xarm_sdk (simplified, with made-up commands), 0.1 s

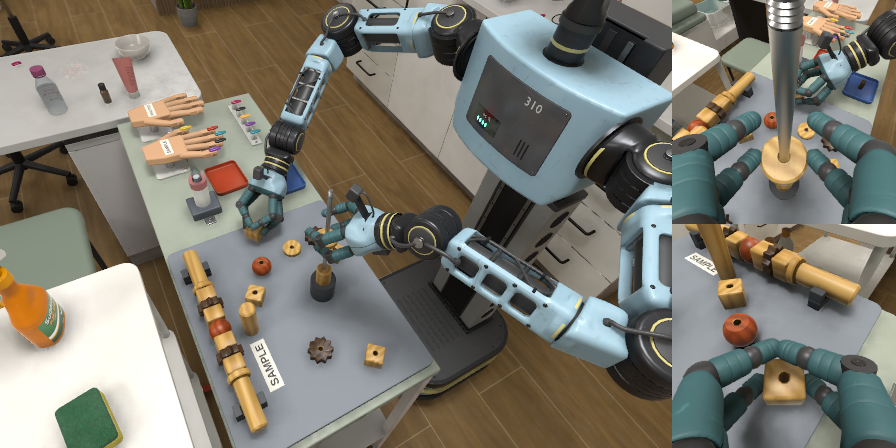R 567 -208 66, 64 51 -57, 63 -78 0, 0, tips 19 -9 125, 19 1 122, -19 23 130, -19 -23 130. L 490 -16 229, 41 -71 -57, -87 -50 -1, 37, tips 19 26 131, 19 -26 131, -19 -27 131, -19 27 131. Base. Camera 732 381 825, -35 -52 -78, -87 48 7
right.set_servo_cartesian([566.7, -207.5, 66.3, -179.7, -55.0, 38.5])
right.set_gripper_position(0)
right.move_thumb(18.6, -9.1, 125.1)
right.move_index(18.6, 1.4, 122.2)
right.move_middle(-18.6, 22.7, 130.3)
right.move_ring(-18.6, -22.6, 130.3)
left.set_servo_cartesian([489.5, -16.5, 229.3, -179.4, -55.1, -60.7])
left.set_gripper_position(278)
left.move_thumb(18.6, 26.5, 131.1)
left.move_index(18.6, -26.3, 130.8)
left.move_middle(-18.6, -27.1, 131.2)
left.move_ring(-18.6, 27.3, 131.2)
base.move(0.0, 0.0, 0.0)

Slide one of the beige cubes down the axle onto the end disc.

right.set_servo_cartesian([553.9, -189.0, 119.2, -180.1, -52.9, 46.9])
right.set_gripper_position(216)
right.move_thumb(18.6, -22.4, 131.4)
right.move_index(18.6, 22.9, 131.0)
right.move_middle(-18.6, 22.8, 131.3)
right.move_ring(-18.6, -22.7, 131.3)
left.set_servo_cartesian([488.6, -16.2, 161.6, -179.4, -54.9, -60.7])
left.set_gripper_position(283)
left.move_thumb(18.6, 27.2, 130.8)
left.move_index(18.6, -26.6, 130.8)
left.move_middle(-18.6, -16.3, 129.0)
left.move_ring(-18.6, 16.2, 129.0)
base.move(-0.1, -0.1, 0.0)
